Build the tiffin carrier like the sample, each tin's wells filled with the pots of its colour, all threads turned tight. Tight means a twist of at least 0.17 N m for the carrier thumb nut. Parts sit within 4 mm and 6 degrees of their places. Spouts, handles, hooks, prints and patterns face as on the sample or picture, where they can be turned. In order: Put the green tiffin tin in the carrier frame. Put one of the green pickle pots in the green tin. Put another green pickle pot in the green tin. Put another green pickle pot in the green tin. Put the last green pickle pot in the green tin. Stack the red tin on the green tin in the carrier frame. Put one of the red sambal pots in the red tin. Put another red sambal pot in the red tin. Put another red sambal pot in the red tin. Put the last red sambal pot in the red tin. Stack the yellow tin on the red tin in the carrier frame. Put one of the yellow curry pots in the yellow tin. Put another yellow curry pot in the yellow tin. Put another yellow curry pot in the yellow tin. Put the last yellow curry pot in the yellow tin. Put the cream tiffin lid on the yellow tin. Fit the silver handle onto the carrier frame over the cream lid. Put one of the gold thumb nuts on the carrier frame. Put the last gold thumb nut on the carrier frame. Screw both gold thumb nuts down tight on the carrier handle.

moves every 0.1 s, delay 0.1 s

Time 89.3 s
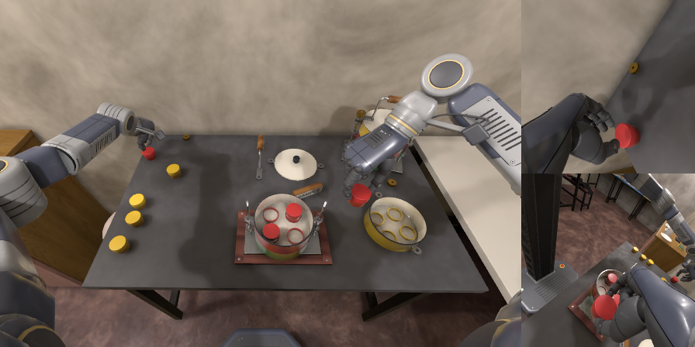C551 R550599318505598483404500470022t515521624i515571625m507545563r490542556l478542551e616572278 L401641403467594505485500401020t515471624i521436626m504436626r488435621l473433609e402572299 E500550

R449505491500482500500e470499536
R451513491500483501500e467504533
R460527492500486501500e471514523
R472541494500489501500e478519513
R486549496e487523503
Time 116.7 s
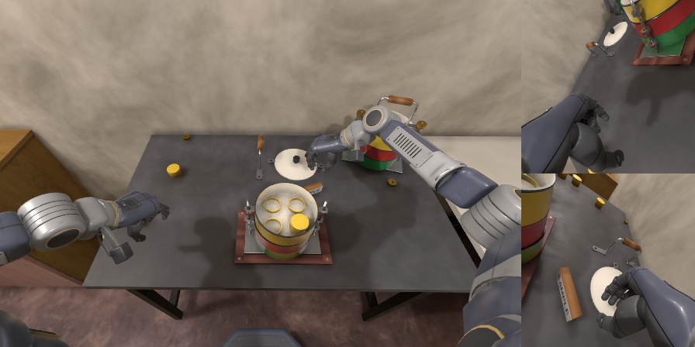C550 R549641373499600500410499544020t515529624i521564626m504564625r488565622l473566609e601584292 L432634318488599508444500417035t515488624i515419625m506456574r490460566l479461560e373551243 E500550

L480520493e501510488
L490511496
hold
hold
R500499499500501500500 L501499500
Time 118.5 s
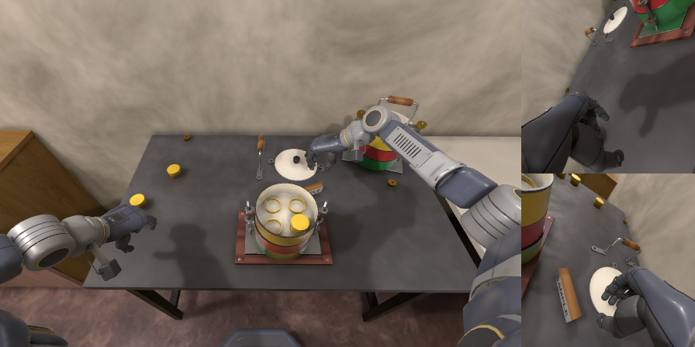C550 R548641373499600500411499545020t515529624i521564626m504564625r488565622l473566609e600584293 L424641316486599509445500416035t515488624i515419625m506456574r490460566l479461560e373554236 E500550

B535527500
B538529499
B533526499
B522518500
L503496494501500501500 B508507500
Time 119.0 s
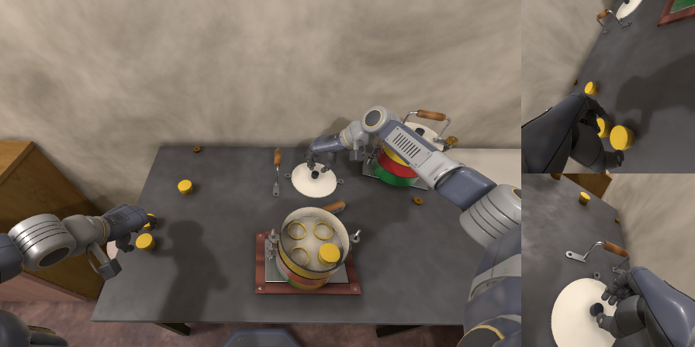C551 R549642372500600499411500545020t515529624i521564626m504564625r488565622l473566609e603583289 L425642315486599509445500416035t515488624i515419625m506456574r490460566l479461560e376554232 E500550

hold
hold
R501500499
hold
hold
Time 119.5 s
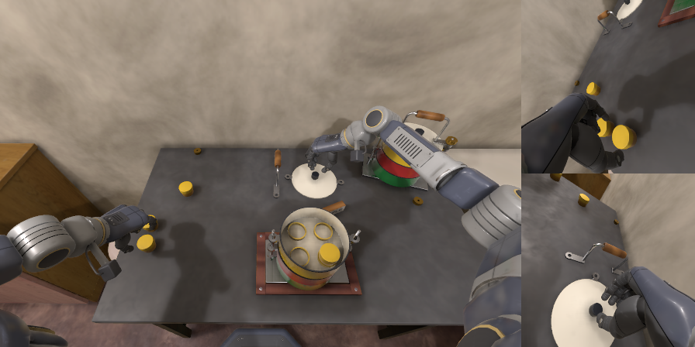C550 R548641373499600500411499545020t515529624i521564626m504564625r488565622l473566609e600584293 L424641316485598510445500416035t515488624i515419625m506456574r490460566l479461560e372555236 E500550

hold
hold
hold
hold
L501508499
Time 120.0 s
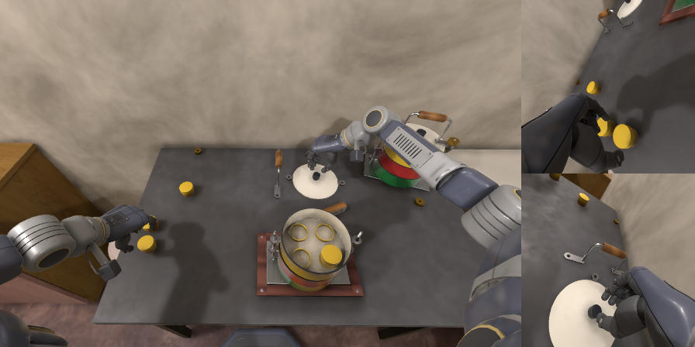C550 R549641373499600500411499545020t515529624i521564626m504564625r488565622l473566609e601584292 L424641316486598510445500416035t515488624i515419625m506456574r490460566l479461560e373555235 E500550

L502517499500499500500
L501519498
L501516498
L500509499
hold
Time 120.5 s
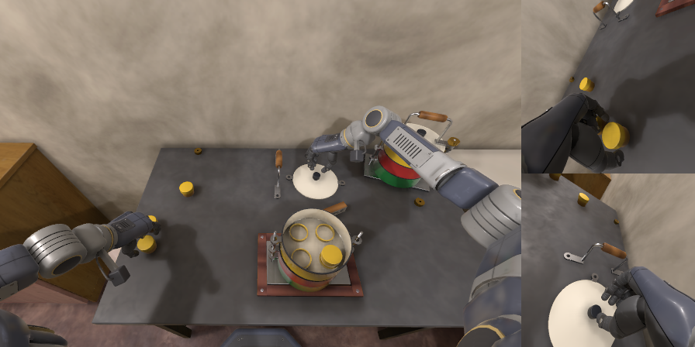C550 R549641373499600500411500545020t515529624i521564626m504564625r488565622l473566609e601584292 L425649315486599509446500416035t515488624i515419625m506456574r490460566l479461560e373564234 E500550

hold
hold
L501500499t500495500i501505500
hold
L500500499t500495500i500505500
Lt500496500i500505500
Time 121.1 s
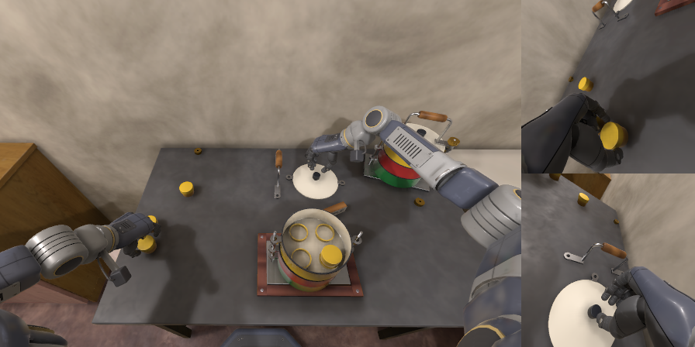C550 R549641373499600500411500545020t515529624i521564626m504564625r488565622l473566609e601584292 L425650315485599509446500416029t515484624i515423625m506456574r490460566l479461560e374565234 E500550

L500500499t500496500i500505500
Li500505500
Lt500501500i500501500
L501497499t500495499i500506499m500500499r500500499l500500499
L503485499t500489498i501511498m500500497r500500497l501500497
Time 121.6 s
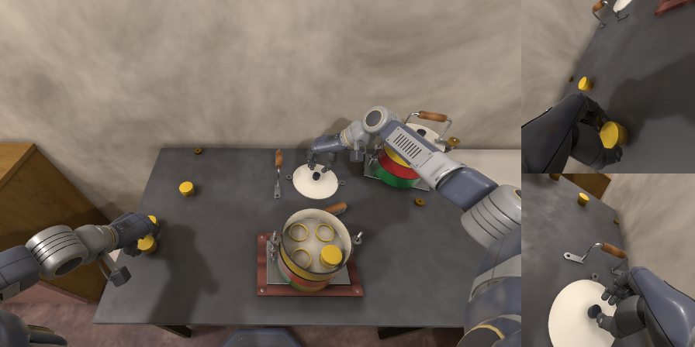C550 R549641373499600500411500545020t515529624i521564626m504564625r488565622l473566609e601584292 L425650315485598509446500416025t515482624i515427626m506456574r490460566l479461560e373565234 E500550

L509473501500501500500t501485497i502514497
L525468503500502500500m500500497r500500497l501499497
L540469505500503500500t501485498i501514497m500500497r500500497l501499497
L546470507500504500500m500500497
L547471507500504500500m500500497r500500497l500500498e502504545
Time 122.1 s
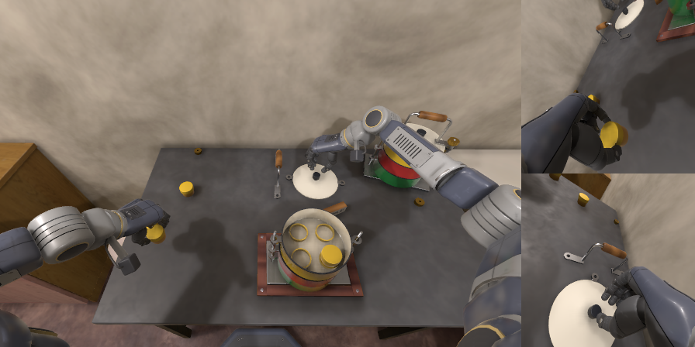C550 R549641373499600500411500545020t515529624i521564626m504564625r488565622l473566609e601584292 L437636317486599510443500418023t515480624i515428625m507456570r490460562l479460555e373561239 E500550

L547471506500504500500i502514497m500500497r500500497l500500498e506502551
L547471506501504500500e511501555
L547471506501504500500t501485497m500500497r500499497l500499498e516496558
L547471507500504500500
L547471507500504500500
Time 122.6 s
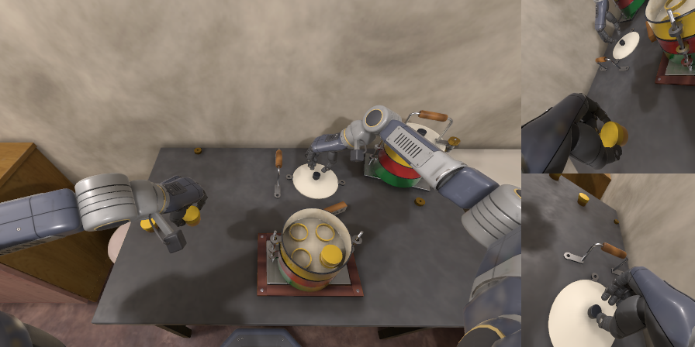C551 R549641373499600500411500545020t515529624i521564626m504564625r488565622l473566609e601584292 L463620321486598511437500422022t515480624i515428625m507456565r490459558l479460552e377561266 E500550

L547472507500504500500m500499498r499499499l500499499
L547471506500503500500e537483551
L548472505501503500500e540480546
L549475501501504500500r500498499
L551479495500505500500
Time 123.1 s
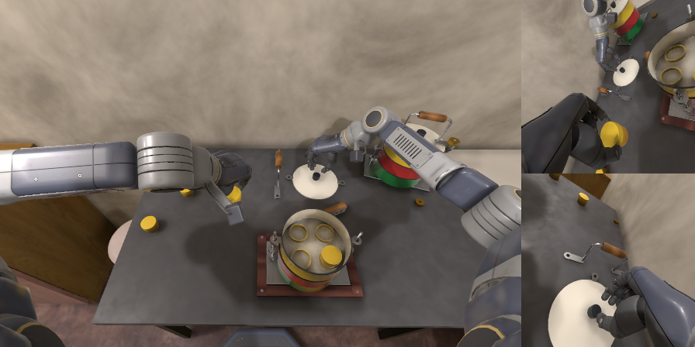C551 R549641373499600500411500545020t515529624i521564626m504564625r488565622l473566609e601583292 L489605324487598512432500427023t515480624i515428625m507455563r490458556l478458551e396553295 E500550

L551485489500505500500e550487532
L550492482501504500500
L549501477501504500500
L545511476500504499500
L534527481500503499500e540512512
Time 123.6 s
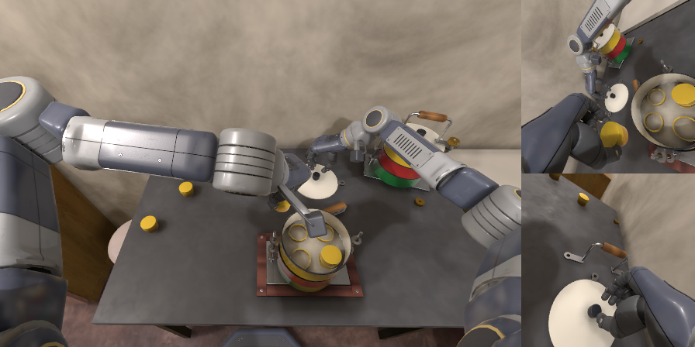C551 R548641373499600500411499545020t515529624i521564626m504564625r488565622l473566609e600584292 L513600317487598513427500432023t515480624i515428625m507455563r490457556l478458551e424549312 E500550

L522540487e528519508
L511539492e517521504
L503531496e505518502
L499517498
hold
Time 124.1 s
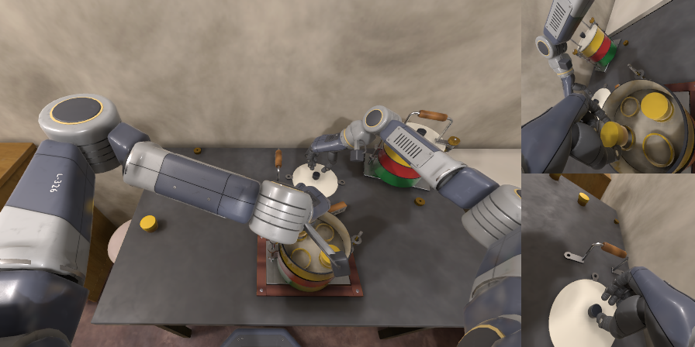C551 R548641372499600500411499545020t515529624i521564626m504564625r488565622l473566609e600584292 L525618311488598513425500434023t515480624i515428625m507455563r490457556l478458551e438557315 E500550

hold
hold
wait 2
L498499500
hold
hold
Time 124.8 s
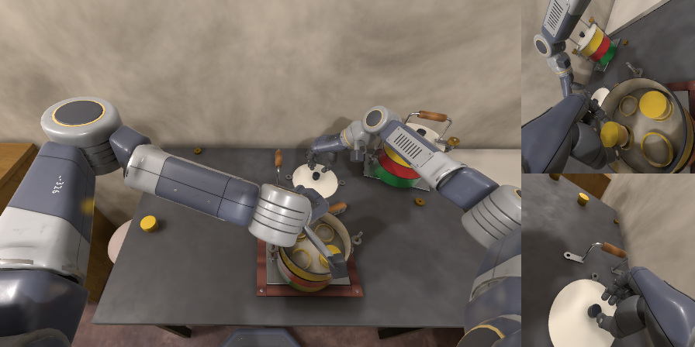C551 R548641373499600500411499545020t515529624i521564626m504564625r488565622l473566609e600584292 L524619311488598513425500434023t515480624i515428625m507455563r490457556l478458551e437558315 E500550

hold
L499503498
L498507498
L498508498
L499507499
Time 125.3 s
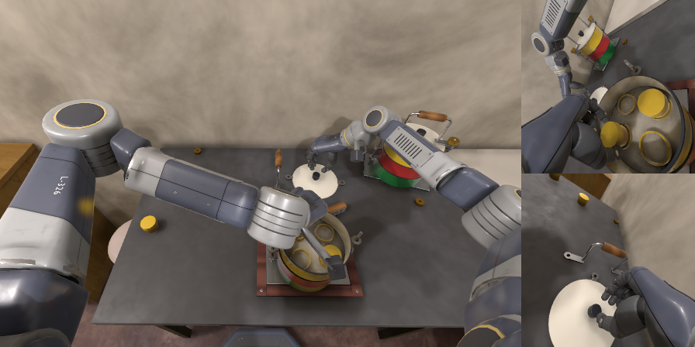C551 R548641373499600500411499545020t515529624i521564626m504564625r488565622l473566609e600584292 L524620311489598513425500434023t515480624i515428625m507455563r490457556l478458551e437559315 E500550

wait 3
Lt501489498i501511498
Lt500496499i500504499
L499499499t500501500i500499500
Lt500502500i500498500
Lt500503500i500497500
Lt500504500i500496500
Lt500506500i500493500m500501505r500502504l500501504
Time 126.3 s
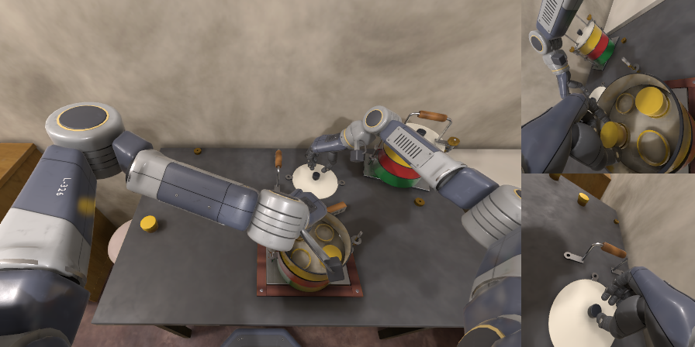C551 R548641373499600500411499545020t515529624i521564626m504564625r488565622l473566609e600584292 L524622311488598513425500434027t515483624i515425625m507455563r490457556l478458551e437560315 E500550

L499497499t500504500i500495500m500502507l500501503
L499486499m500502508r500502507l501502506
L498473500m500500506r500500504l500501503e496482499
L491462501499501500500m500499504r500500504l500500503
L481460502498501499500r500500502l500500502
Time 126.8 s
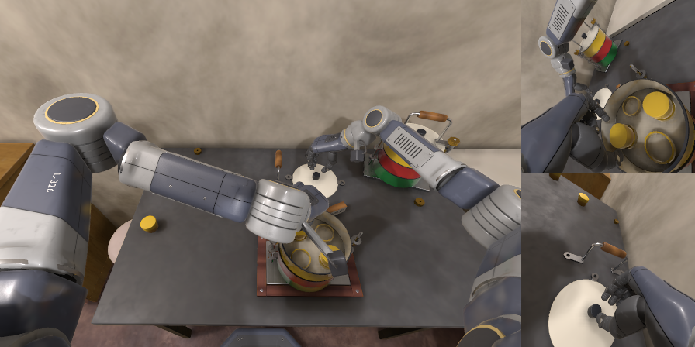C551 R548641373499600500411499545020t515529624i521564626m504564625r488565622l473566609e600584292 L524614311489598513425500434034t514487624i515420625m507457572r490459563l478460557e437557315 E500550

L466476504497501498500m500500502r500500502
L454496507497502498500t501500500r500500502e441502479
L449509509496502497500l501500501e435510470
L450515508496502497500r500501501e438516464
L451517507496502497500e442518458
